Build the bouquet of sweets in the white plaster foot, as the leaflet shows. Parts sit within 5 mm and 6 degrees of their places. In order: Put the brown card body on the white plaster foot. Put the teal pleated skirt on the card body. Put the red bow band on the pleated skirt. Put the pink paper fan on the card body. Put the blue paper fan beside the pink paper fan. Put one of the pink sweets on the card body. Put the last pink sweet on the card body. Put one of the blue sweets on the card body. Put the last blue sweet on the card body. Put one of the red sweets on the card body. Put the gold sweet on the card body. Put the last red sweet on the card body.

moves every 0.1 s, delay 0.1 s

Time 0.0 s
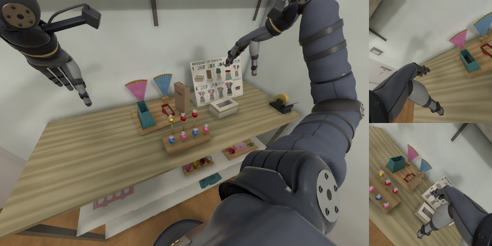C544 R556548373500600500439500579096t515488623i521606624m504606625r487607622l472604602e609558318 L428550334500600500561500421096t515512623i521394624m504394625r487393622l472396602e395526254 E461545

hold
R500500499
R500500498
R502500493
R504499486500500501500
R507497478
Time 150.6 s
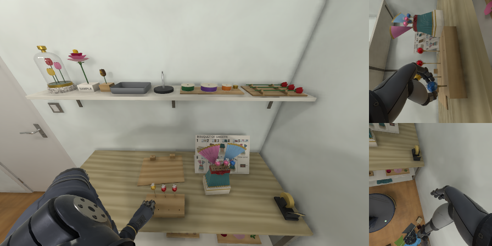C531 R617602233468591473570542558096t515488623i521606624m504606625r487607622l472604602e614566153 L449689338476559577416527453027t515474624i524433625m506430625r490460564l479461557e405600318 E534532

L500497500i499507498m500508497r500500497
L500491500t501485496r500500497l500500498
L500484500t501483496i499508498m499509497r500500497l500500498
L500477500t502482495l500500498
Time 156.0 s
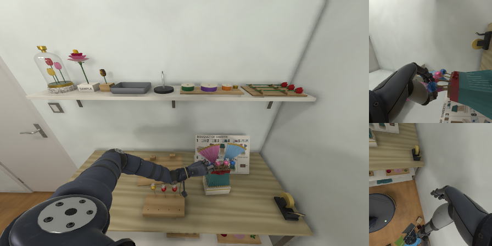C531 R617602233468591473570542558096t515488623i521606624m504606625r487607622l472604602e614566153 L539648373570526566434560546026t515474624i523434625m506431625r490457556l478458551e432596338 E534532

Lt500502500i500498500m500498500
Lt500503500i500497500m500497500
Li500497500m500497500
Lm500499500
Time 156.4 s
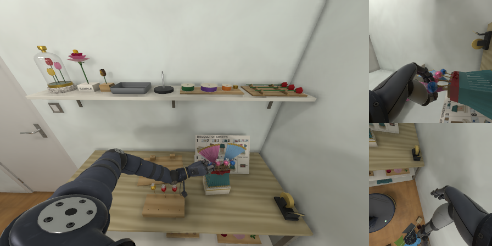C531 R617602233468591473570542558096t515488623i521606624m504606625r487607622l472604602e614566153 L539648373570526566434560546031t515477624i523432625m506429625r490457556l478458551e432596338 E534532

Lt500501500i500498500m500501500
Li500498500r500501502l500501501
Lr500502504l500502503
Lr500503505l501502506
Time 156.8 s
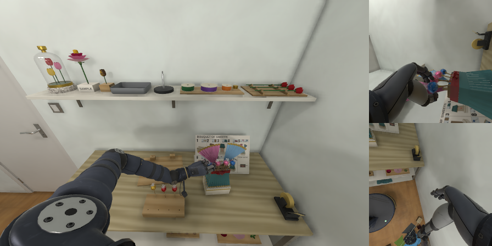C531 R617602233468591473570542558096t515488623i521606624m504606625r487607622l472604602e614566153 L539648373570526566434560546035t515478624i523429625m506429625r490458557l478459552e432596338 E534532

Lr500501506l500500504
Lm500499500l500500503
Lt500502500i500499500m500498500r500500504l500500502
L499499499r500500502
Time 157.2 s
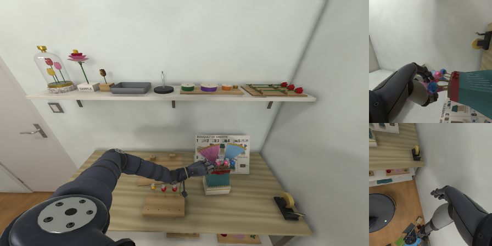C531 R617602233468591473570542558096t515488623i521606624m504606625r487607622l472604602e614566153 L539648373570526566434560546035t515478624i523428625m506428625r490459563l478460557e432596338 E534532

L497499497t500501500i500499500r500500502
L493497493r500500501l501500501e493495500
L488496489500499501500e488493499
L482495483500497502500l500501501
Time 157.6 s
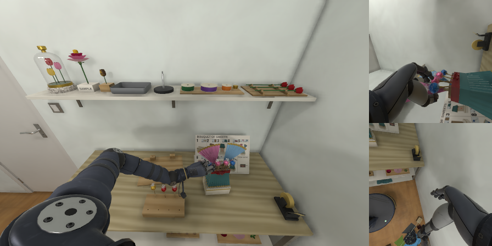C531 R617602233468591473570542558096t515488623i521606624m504606625r487607622l472604602e614566153 L537648371570526566434559546038t515480624i523427625m506427625r490460566l479460559e431595338 E534532

L478496478499494502500l500501501
L475498475499490504500
L475501474499487506500
L476504474499485507500
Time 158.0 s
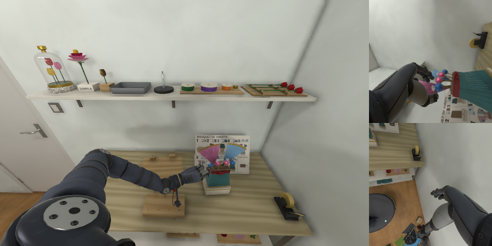C531 R617602233468591473570542558096t515488623i521606624m504606625r487607622l472604602e614566153 L527647362560530574426556538038t515480624i523427625m506427625r490460566l479461560e420593334 E534532

L478506475499483507500
L479508476498482508500
L479511477498482509500e498509493
L480512477499482509500
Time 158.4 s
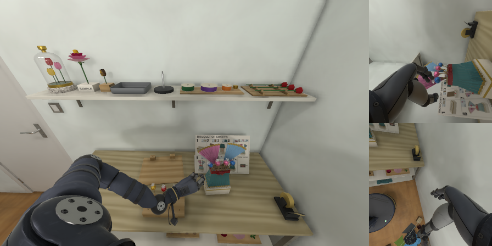C531 R617602233468591473570542558096t515488623i521606624m504606625r487607622l472604602e614566153 L516650352536538585414548516038t515480624i523427625m506427625r490460566l479461560e413595329 E534532

L482513477499483508500
L483514478499483508500
L483514479499482509500
L484514479499482509500
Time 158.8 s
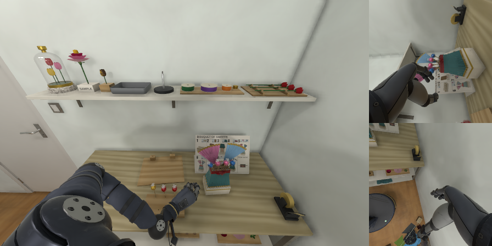C531 R617602233468591473570542558096t515488623i521606624m504606625r487607622l472604602e614566153 L507656343509542590407537492038t515480624i523427625m506427625r490460566l479461560e415602326 E534532

L485514480499483508500
L486513482499483507500e516525489
L488513484499484507500
L491510487499488506500
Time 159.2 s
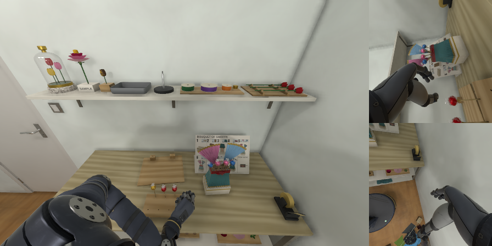C531 R617602233468591473570542558096t515488623i521606624m504606625r487607622l472604602e614566153 L499662335481543588409525468038t515480624i523427625m506427625r490460566l479461560e420612320 E534532

L494507490499492504500
L496504494500495502500
L498502498500497501500
hold
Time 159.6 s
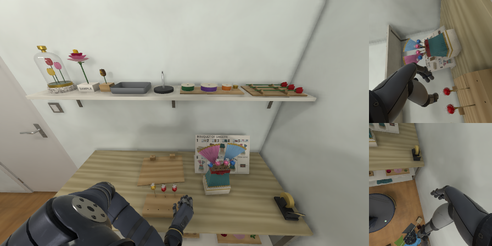C531 R617602233468591473570542558096t515488623i521606624m504606625r487607622l472604602e614566153 L496664331469542585412520458038t515480624i523427625m506427625r490460566l479461560e424618317 E534532

hold
L499500501t500503500i500497500m500497500
L499501502
L497503506500500501500
L495506511
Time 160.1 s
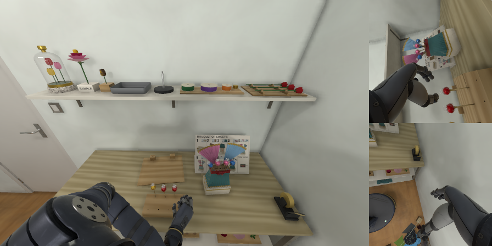C531 R617602233468591473570542558096t515488623i521606624m504606625r487607622l472604602e614566153 L496665331468543585412520457042t515481624i523425625m506425625r490460566l479461560e424618316 E534532

L492509516500500501500
L491512520500500501500
L490512523
L490512525
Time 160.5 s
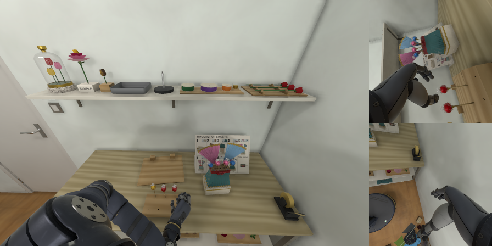C531 R617602233468591473570542558096t515488623i521606624m504606625r487607622l472604602e614566153 L493668338468542585412518457043t515482624i523424625m506424625r490460566l479461560e422616318 E534532

L490512525e496490507
L491511523
L491510520
L493508516
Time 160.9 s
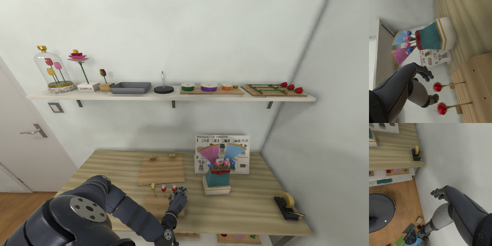C531 R617602233468591473570542558096t515488623i521606624m504606625r487607622l472604602e614566153 L489674348468542585412518457043t515482624i523424625m506424625r490460566l479461560e420612320 E534532

L495506512
L497504508
L498502504
hold
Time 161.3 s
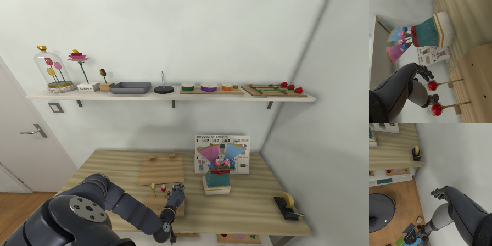C531 R617602233468591473570542558096t515488623i521606624m504606625r487607622l472604602e614566153 L487677354468542585412518457043t515482624i523424625m506424625r490460566l479461560e419611321 E534532

hold
L500500500
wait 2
Lt500494500i500505500m500505500
hold
Lt500494500i500505500m500505500
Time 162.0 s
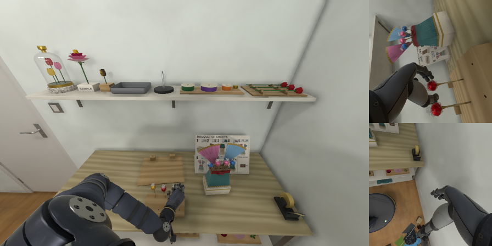C531 R617602233468591473570542558096t515488623i521606624m504606625r487607622l472604602e614566153 L487677354468542585412518457038t515480624i523427625m506426625r490460566l479461560e419611321 E534532

Lt500495500i500505500m500505500
Lt500496500i500505500m500505500
Lt500496500i500505500m500499500
Lt500496499i500502499m500502499
